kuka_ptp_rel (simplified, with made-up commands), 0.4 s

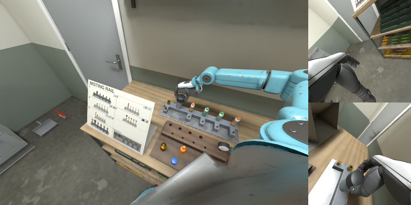R joints 68 85 -81 103 81 -37 4, 455 -437 986, 0 0 -100, 96 28 0, 45, tips 15 16 124, 24 76 125, 7 77 125. L joints -58 34 11 112 23 -15 13, 150 400 754, 0 0 -100, -100 0 0, 96, tips 15 12 123, 21 -106 124, 4 -106 125. Torso joints 380. Base. Head -30 46. Camera 115 -40 1438, 61 -35 -71, -50 -87 0

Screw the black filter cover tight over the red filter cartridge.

R: PTP_REL {A1 4.04, A2 -2.98, A3 -4.35, A4 9.68, A5 -32.55, A6 -18.97, A7 57.30}
R: GRIP(30.5)
L: PTP_REL {A1 -0.10, A2 0.05, A3 0.10, A4 0.15, A5 0.04, A6 -0.07, A7 0.04}
SET_torso({t1 -0.8})
